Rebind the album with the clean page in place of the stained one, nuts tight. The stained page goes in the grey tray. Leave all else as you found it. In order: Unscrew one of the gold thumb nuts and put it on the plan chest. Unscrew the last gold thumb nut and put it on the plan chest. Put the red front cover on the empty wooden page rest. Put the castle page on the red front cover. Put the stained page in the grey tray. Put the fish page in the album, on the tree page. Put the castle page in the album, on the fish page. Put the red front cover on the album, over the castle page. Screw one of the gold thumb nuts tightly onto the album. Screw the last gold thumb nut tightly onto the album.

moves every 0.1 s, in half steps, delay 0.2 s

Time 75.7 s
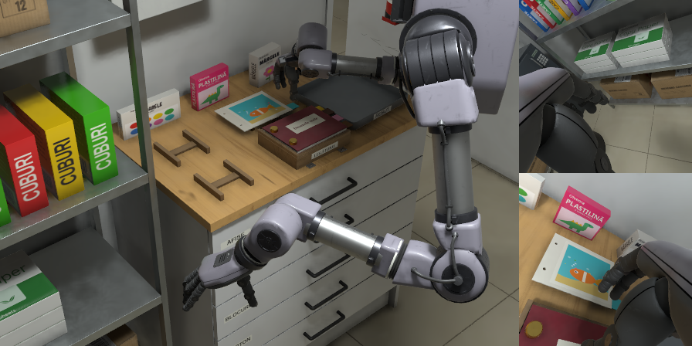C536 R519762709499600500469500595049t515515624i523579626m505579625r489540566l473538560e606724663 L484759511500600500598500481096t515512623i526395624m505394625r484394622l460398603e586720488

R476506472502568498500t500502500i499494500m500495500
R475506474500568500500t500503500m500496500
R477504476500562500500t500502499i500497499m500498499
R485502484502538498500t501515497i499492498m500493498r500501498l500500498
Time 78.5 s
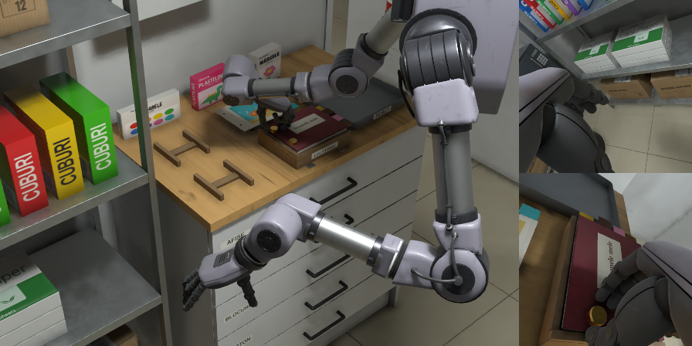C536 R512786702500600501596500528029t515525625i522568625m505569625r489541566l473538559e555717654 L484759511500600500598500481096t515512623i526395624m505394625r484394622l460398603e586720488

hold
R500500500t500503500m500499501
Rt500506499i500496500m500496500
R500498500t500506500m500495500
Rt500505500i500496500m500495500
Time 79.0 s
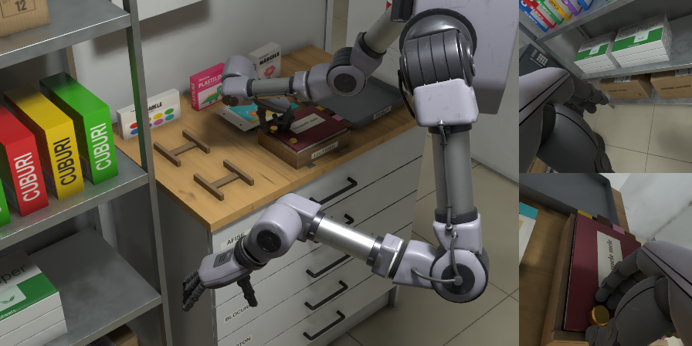C536 R512786702500600500596499528025t515528624i522568625m505568625r489541566l473538559e555717655 L484759511500600500598500481096t515512623i526395624m505394625r484394622l460398603e586720488

Rt500498500i500496500m500495500
R500500500500492500500t500498500i500496500m500495500
R500502500500454500500i500496500m500495500
R500502500498412500500t500501500i500501500m500499500
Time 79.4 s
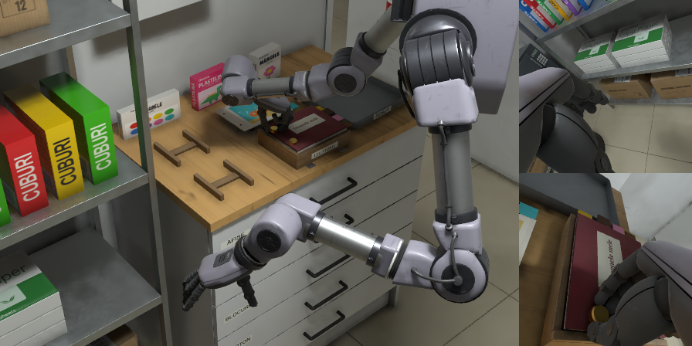C536 R512786702500600500595500530019t515528625i522563625m505561626r489541566l473538559e555717654 L484759511500600500598500481096t515512623i526395624m505394625r484394622l460398603e586720488

R502502498500394500500t501513496i500495498m500495497r500500499l500500499
R500500498500388502500t502525491i499489496m500490494r500500497l500500497
R498500500500386502500t503531487i499484494m500486493
R498500500500388502500m500487494r500500497l500500498
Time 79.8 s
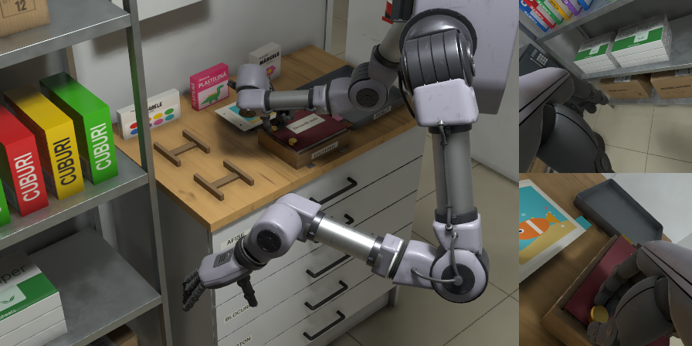C536 R512786701500600499551500586014t516532624i522562625m505558624r489541565l473538558e573726647 L484759511500600500598500481096t515512623i526395624m505394625r484394622l460398603e586720488

R498500500500388502500i499484494r500500497l500500498
R498500500500398502500l500500498
R500498498500434502500r500500497l500500498
hold
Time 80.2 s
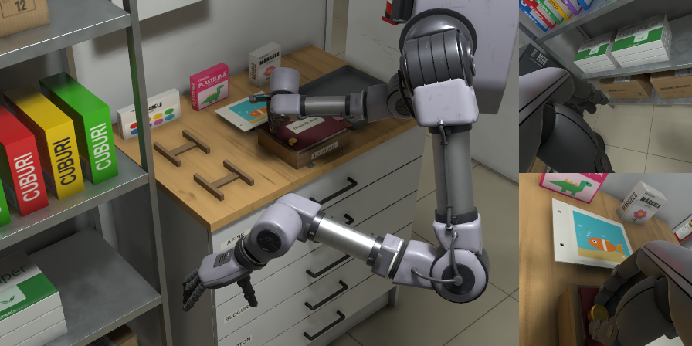C536 R512786702501600500473500596013t515532624i522562625m505558624r489541561l473538555e595728648 L484759511500600500598500481096t515512623i526395624m505394625r484394622l460398603e586720488

R498500500t503528488r500501497l500501498
hold
Rt503522492i499488496m500490495
Rt501508498i500496499m500496499r500499501l500499500
Rt500499500i500501500m500501500l500499501
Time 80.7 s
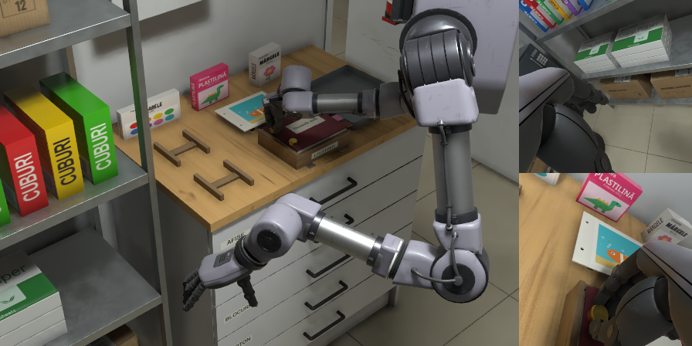C536 R512786702500600500463500593014t515532624i522562625m505559625r488541558l473538553e598728649 L484759511500600500598500481096t515512623i526395624m505394625r484394622l460398603e586720488

R498496500
R498492500500508500500i500501500m500501500
R500494500500546500500t500500499m500501500
R500498500500588500500t500498500i500503500m500503500
R498500498500608500500t500494500i501506500m500508500r500500503l500500502
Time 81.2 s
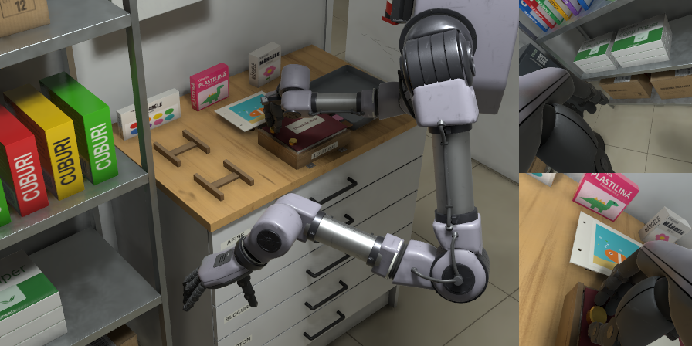C536 R512785702500600500477500597017t515530624i522563625m505560625r488541558l473538554e595728648 L484759511500600500598500481096t515512623i526395624m505394625r484394622l460398603e586720488

R498500500500612498500i500505500r500500505l500500504
R500500500500614498500t500497500i500502500r500500505l500500504
R498498500500612498500r500500504l500500503
R500498500500610498500t500500501l500500502
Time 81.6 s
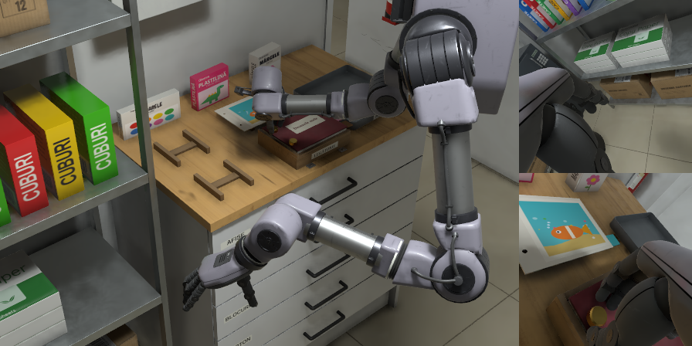C536 R512785702499600500555501583029t515524624i522569625m505568625r489540563l473538557e573725647 L484759511500600500598500481096t515512623i526395624m505394625r484394622l460398603e586720488

R500498502500604498500t500501501i500499500m500498500r500500502
R500502502500566498500t500504500i500496500m500495500
R500506502500524498500t501506500
Ri500496500m500495500
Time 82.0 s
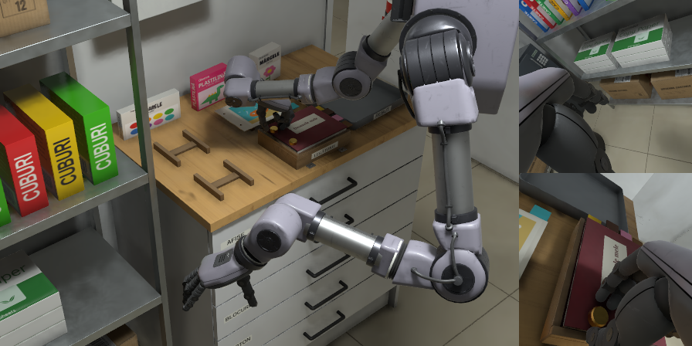C536 R512785702499600500595501530026t515526624i522567625m505566625r489540566l473538559e556717654 L484759511500600500598500481096t515512623i526395624m505394625r484394622l460398603e586720488

Rt500504500i500496500m500495500
R500500502t500499500i500496500m500495500
Ri500495500m500500499
R500500500500492500500i500495500m500501500
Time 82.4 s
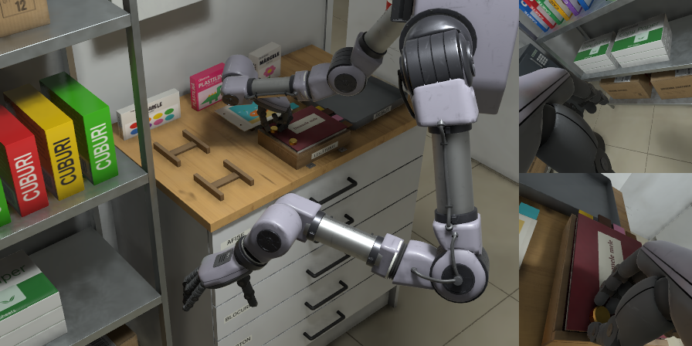C536 R512786702500600500596500528018t515529625i522562625m505561626r489540566l473538559e555717655 L484759511500600500598500481096t515512623i526395624m505394625r484394622l460398603e586720488

R498500500500454500500i500497500m500501500
R498502498500414500500t500505499i500499499m500497499r500500499
R499502496500394500500t501510498i500497498m500494498r500500497l500500498
R499500496500388500500t501511497i500496498m500494498
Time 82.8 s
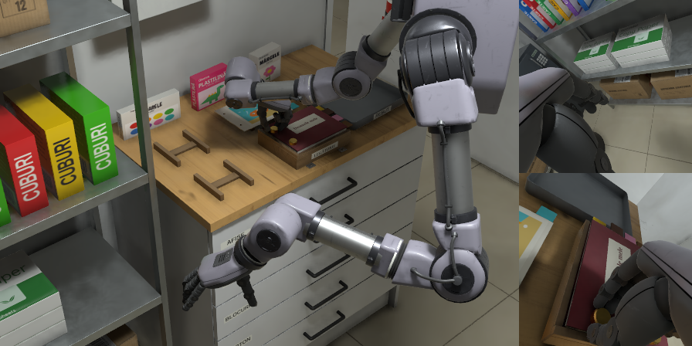C536 R512786702500600500582500557017t515529624i522560626m505562625r489540566l473538559e562721651 L484759511500600500598500481096t515512623i526395624m505394625r484394622l460398603e586720488

R500500498500388500500i500495498m500494498r500500497l500500497
R502500498500388502500t499510497i500494498r500500497
R502500498500388502500l500500498
R502500498500390502500r500500497l500500498
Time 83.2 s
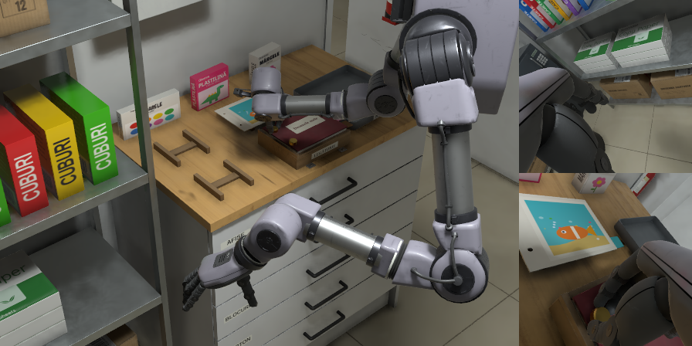C536 R511786702500600499512501599014t516531624i522559625m505561625r489540562l473538556e584728646 L484759511500600500598500481096t515512623i526395624m505394625r484394622l460398603e586720488

R502500498500388502500
R504500499500390502500i500495499r500501497l500501498
R504500499500390502500
R504500499498390500500
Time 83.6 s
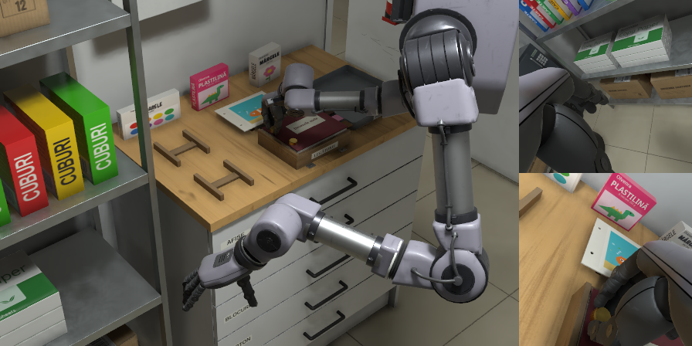C536 R511786701501600500435500576014t516531624i522559625m505561625r488541559l473538554e603727654 L484759511500600500598500481096t515512623i526395624m505394625r484394622l460398603e586720488

R504500501498390500500r500501498l500501498
R504500501498394500500
R504502501498396500500
R503502504498394500500
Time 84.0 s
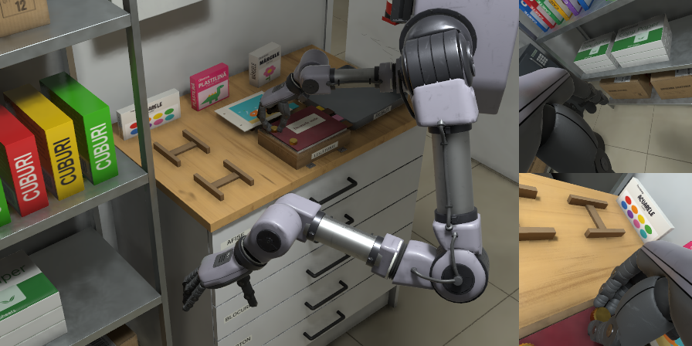C536 R512786701501600501400501505014t516531624i522559625m505561625r488542556l472539552e610719672 L484759511500600500598500481096t515512623i526395624m505394625r484394622l460398603e586720488

R503500504496390501500
R503500504496390499500
R501500504498388498500
R501500504498390500500t498509497r500501500l500501499
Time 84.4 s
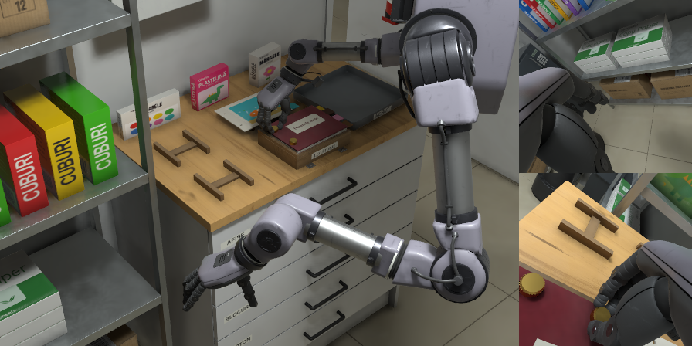C536 R512786701500600501421501439014t516531624i522559625m505561625r488542556l472539551e602714683 L484759511500600500598500481096t515512623i526395624m505394625r484394622l460398603e586720488

R501500504498386498500
R500500502500390498500
R498500500500426498500
R498498498500468498500
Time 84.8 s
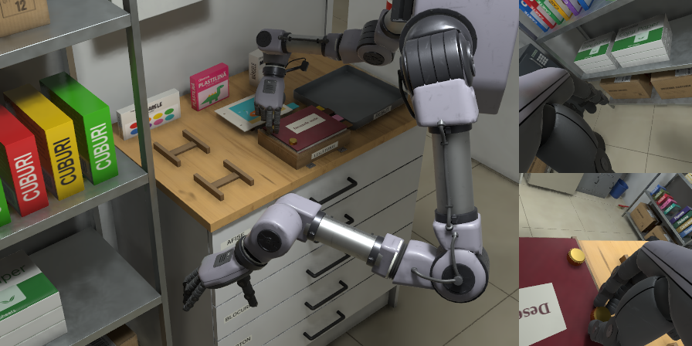C536 R513786702499600500501500400014t516531624i522560625m505561625r488543556l472540550e569711681 L484759511500600500598500481096t515512623i526395624m505394625r484394622l460398603e586720488

hold
hold
R498500500t499508498i500496499
Rt499503499i500499499m500498499
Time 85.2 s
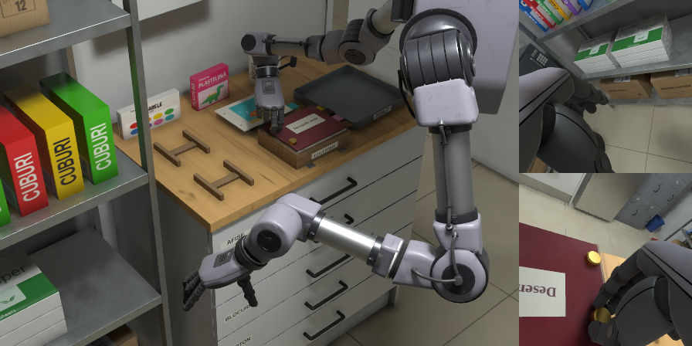C536 R513786702500600500515500401014t515531624i522559625m505561625r488543556l472540550e564710679 L484759511500600500598500481096t515512623i526395624m505394625r484394622l460398603e586720488

R496496501t500499500i500501500m500501500
R496492501500506500500
R496494501500546500500m500501500
R498498500502588500500t500499500i500500499m500501500
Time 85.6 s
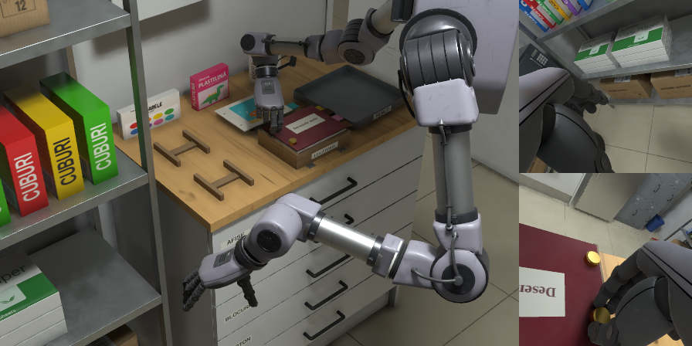C536 R512785702500600500513500401018t515529624i522561625m505562626r488543556l472540550e564710679 L484759511500600500598500481096t515512623i526395624m505394625r484394622l460398603e586720488

R502500502500608500500t500498500i500501499m500503500
R500500500498612502500t500495500i501505500m500506500r500499502l500499502
R500500500498614502500i501507500r500498506l501498505
R502502500498612502500t500498501i501506500r500497507l501498506
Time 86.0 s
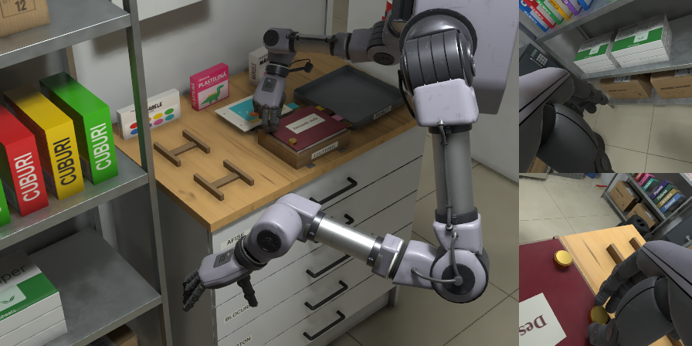C536 R512785702501600501443501418023t515527624i522564625m505565625r488543556l472540551e589713685 L484759511500600500598500481096t515512623i526395624m505394625r484394622l460398603e586720488

R504502499500608502500i500502500r500498506l500499505
R502500498500604502500r500499504l500499504
R499498496500602502500r500500503
R500500498500606502500
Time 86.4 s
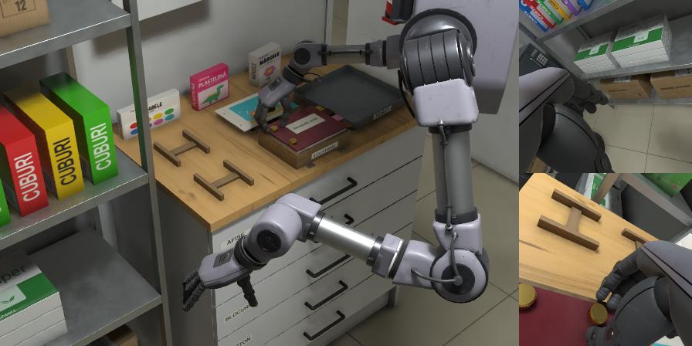C536 R512785702501600500401501483029t515525625i522569625m505568625r489540564l473538558e608716679 L484759511500600500598500481096t515512623i526395624m505394625r484394622l460398603e586720488

R500500498502610502500l500500501
R500502498502610502500
R498502500502612500500
R500500500502612500500
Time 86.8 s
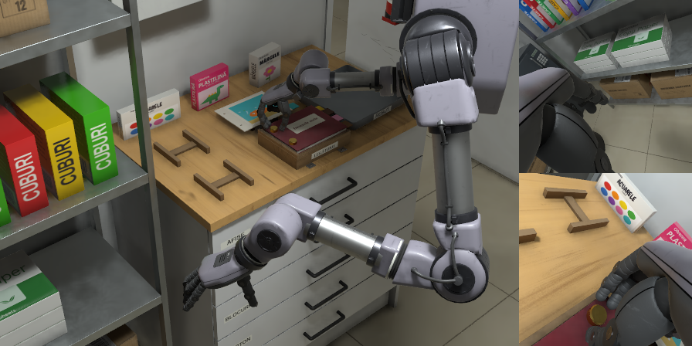C536 R512785702500600499419501559029t515525625i522569625m505568625r489540566l473537559e608724660 L484759511500600500598500481096t515512623i526395624m505394625r484394622l460398603e586720488

R500500500504614499500
R500502498504612497500
R498500498502614498500
R498498500502614498500
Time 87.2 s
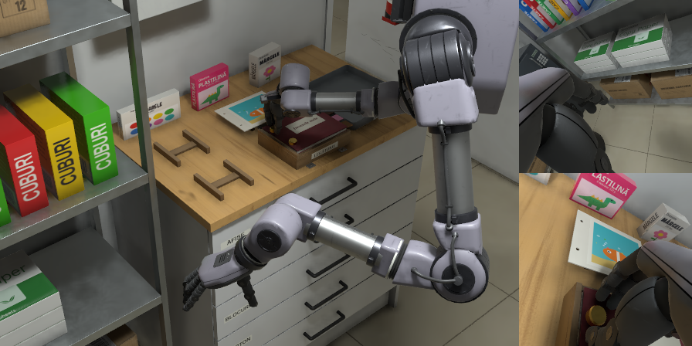C536 R512785702499600499489501599029t515525625i522569625m505568626r489540566l473537560e591728647 L484759511500600500598500481096t515512623i526395624m505394625r484394622l460398603e586720488

R500498500502612498500
R500500500500610498500
R502500500500612498500
R502498500499610496500t500502500m500499500
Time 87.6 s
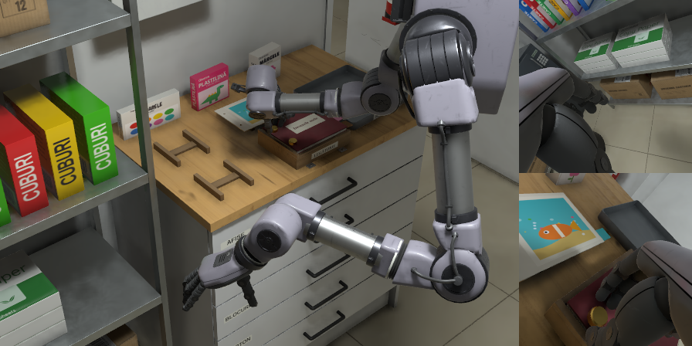C536 R512785702499600500566501575029t515525625i522569625m505568626r489540566l473537560e569724648 L484759511500600500598500481096t515512623i526395624m505394625r484394622l460398603e586720488

R502500502499580496500t500505500i500496500m500495500
R500504502500536498500t500506500m500495500
R502506502500508498500t500506500i500495500m500494500
Rt500501500i500495500m500494500
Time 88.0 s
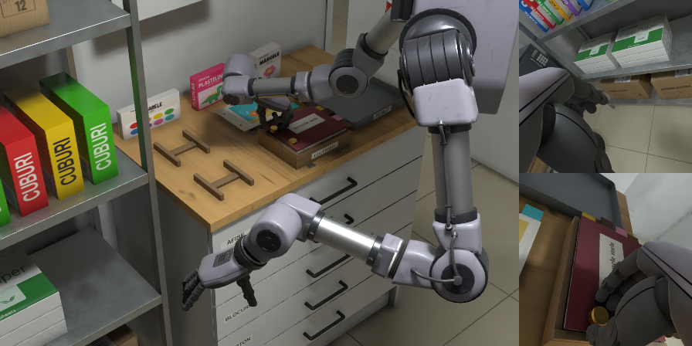C536 R512785702500600500596500528021t515529625i522566625m505565626r489540566l473537560e556717655 L484759511500600500598500481096t515512623i526395624m505394625r484394622l460398603e586720488

R500500502t500500499i500495500m500494500
Ri500495500m500499499
Ri500495500
R498502500500468500500i500499500m500498499
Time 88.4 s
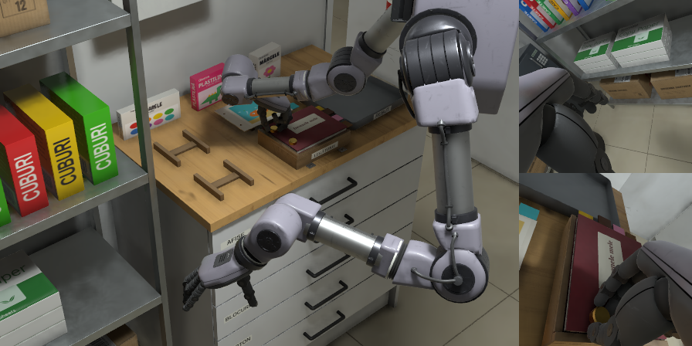C536 R512786702500600500596500528017t515528625i522561625m505560626r489540566l473537560e555717655 L484759511500600500598500481096t515512623i526395624m505394625r484394622l460398603e586720488

R498502498500422500500t501506499i500498499m500495499r500500499l500500499
R499502496500396500500t501510498i500496498m500493498r500500497l500500498
R497500496500390500500t501512497i500494498m500493498l500500497
R500500498500386502500t500511497r500500497
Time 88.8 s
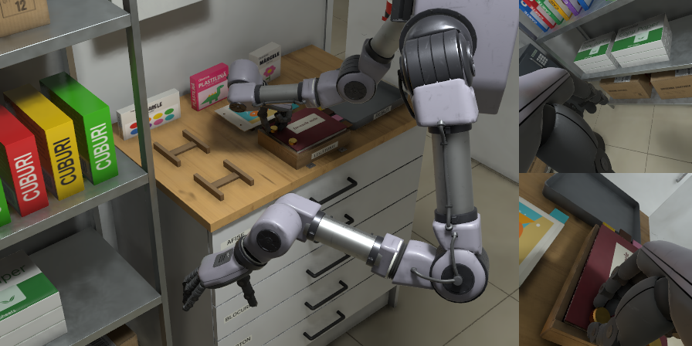C536 R512786702500600500573500568015t516530624i522560625m505560626r489540565l473537559e565723650 L484759511500600500598500481096t515512623i526395624m505394625r484394622l460398603e586720488

R500502498500386502500m500493497r500500497l500500498
R500502498500388502500l500500498
R502500498500390500500t499511497r500500497l500500498
R501500496500386502500
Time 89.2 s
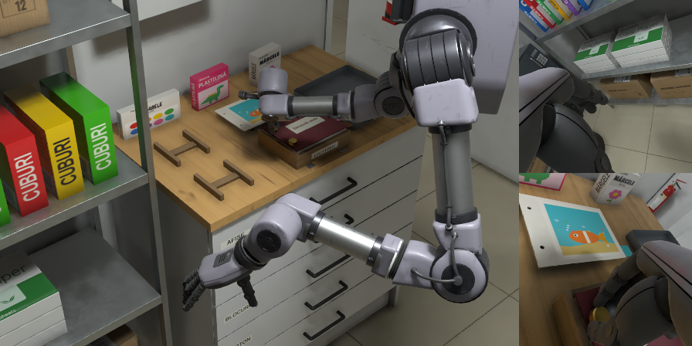C536 R511786702500600500499500600014t516530624i522560625m505559625r489540561l473537556e587728647 L484759511500600500598500481096t515512623i526395624m505394625r484394622l460398603e586720488

R502502498498386502500r500501497l500501498
R504500497498388502500
R504500497498388502500
R504502499498388500500r500501499l500501498
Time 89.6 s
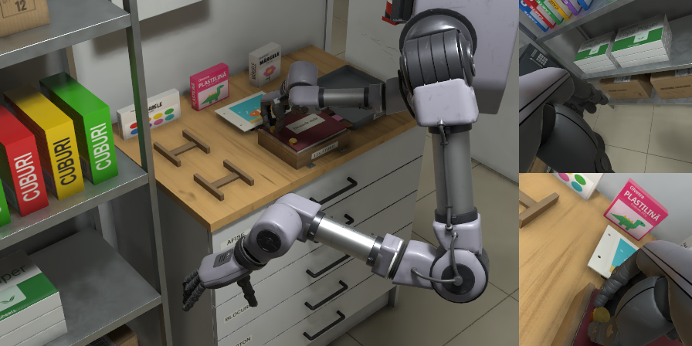C536 R511786701501600500425500566014t515530624i522560625m505559625r488541557l473538553e605726657 L484759511500600500598500481096t515512623i526395624m505394625r484394622l460398603e586720488

R504502501498392500500
R504500501498394500500
R504502501498394500500r500501499l500501499
R505502503498390500500
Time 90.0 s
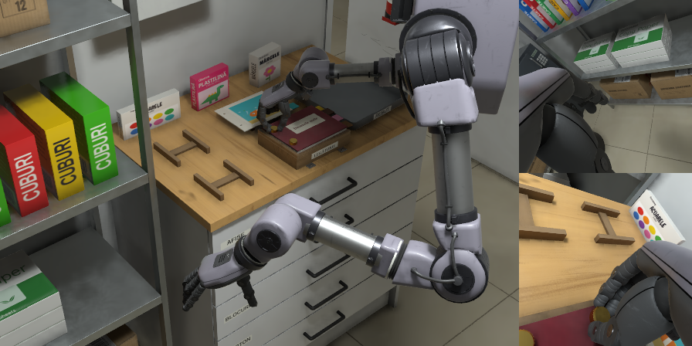C536 R512786701501600501400501492014t515530624i522560625m505559625r488542557l473539551e609718676 L484759511500600500598500481096t515512623i526395624m505394625r484394622l460398603e586720488

R505500503498390500500
R503500504498386500500
R503500504498388498500
R503502504498390498500
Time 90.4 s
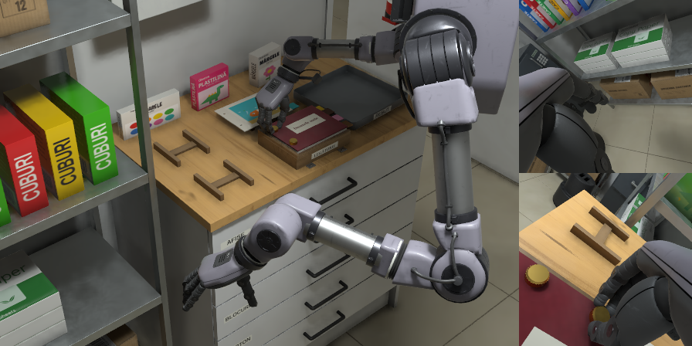C536 R512786701499600501439501421014t515531624i522560625m505560625r488543556l472540551e592713684 L484759511500600500598500481096t515512623i526395624m505394625r484394622l460398603e586720488

R501502504500390498500
R500500502500414498500t499505499i500497499m500497499
R502500500499456496500t500499500i500499500m500499500
R500498500i500501500m500501500
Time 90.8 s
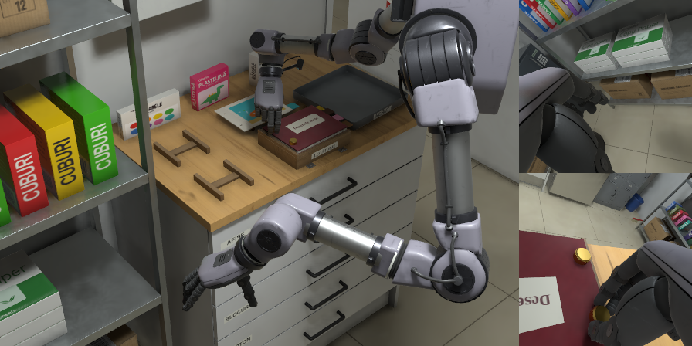C536 R512786702499600500509500400014t515531624i522561625m505560626r488543556l472540551e566710680 L484759511500600500598500481096t515512623i526395624m505394625r484394622l460398603e586720488

R498494500t500499500
R496494501502524500500i500501500m500501500
R498496500502568500500t500499500i500501500m500501500
R502500502500600500500t500495500i500505500m500505500
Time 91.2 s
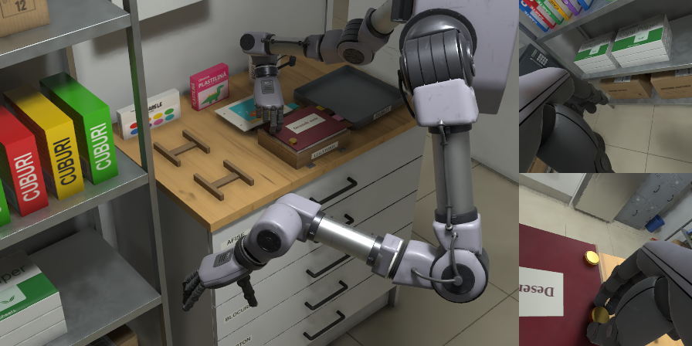C536 R512785702500600500513500401018t516529624i522562626m505561626r488543556l472540551e563710679 L484759511500600500598500481096t515512623i526395624m505394625r484394622l460398603e586720488

R502500502498612500500i501508499m500507499r500498505l500499504
R500500498498612502500t500497500m500506499r500499505
R499500496498612502500i500502500r500499505l500499505
R502500498500610502500r500499505l500499505
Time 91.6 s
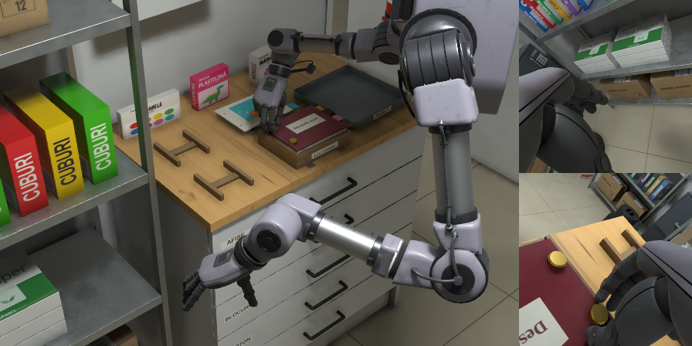C536 R512785702501600501436502423029t515524624i523570625m505568625r488541560l473539554e592713685 L484759511500600500598500481096t515512623i526395624m505394625r484394622l460398603e586720488

R500498500501604504500r500499505
R500498498501604504500l500499503
R499500496500606502500
R498500498500606502500
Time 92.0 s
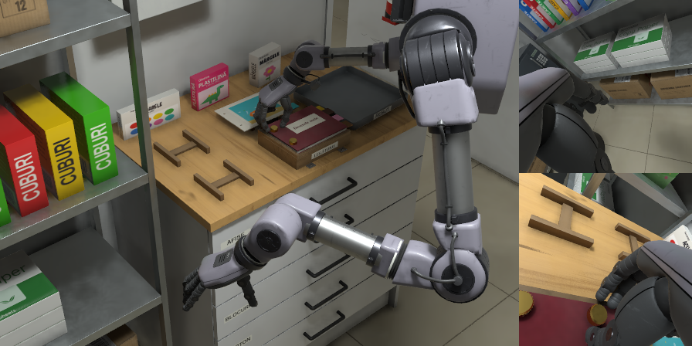C536 R512785702501600500400501493030t515524624i522569625m505569625r489540565l473538559e609717677 L484759511500600500598500481096t515512623i526395624m505394625r484394622l460398603e586720488

R498500498502608502500
R500500498502610502500
R498500498502612500500
R498500500502614500500
